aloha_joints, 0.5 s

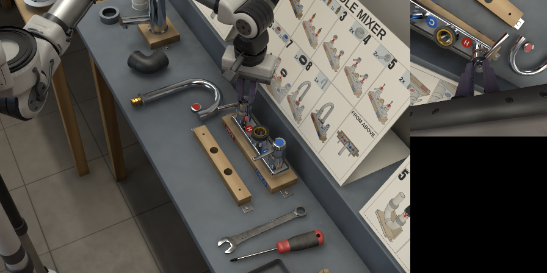R joints -41 106 90 105 74 86 -108, 715 -107 128, -1 0 -100, -71 71 1, 15. Torso joints 608. Base. Camera 214 -896 1108, 29 57 -77, 90 -45 0
[-0.712, 1.850, 1.571, 1.827, 1.290, 1.504, -1.888, 0.14, 0.608, 0.000, 0.000, 0.000]

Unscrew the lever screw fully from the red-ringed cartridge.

[-0.705, 1.768, 1.509, 1.828, 1.360, 1.591, -0.701, 0.14, 0.608, 0.000, 0.000, 0.000]
